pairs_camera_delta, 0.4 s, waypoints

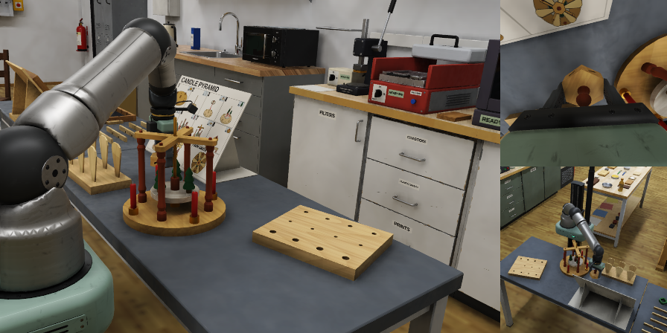R -250 -22 1361, -4 95 31, 51 29 -81, 68. Base. Camera 494, 5 -95 -31

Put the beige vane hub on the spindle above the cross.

position x=+14 y=-82 z=-56 rotation rx=+0.0 ry=-4.9 rz=-1.7 grip=-10
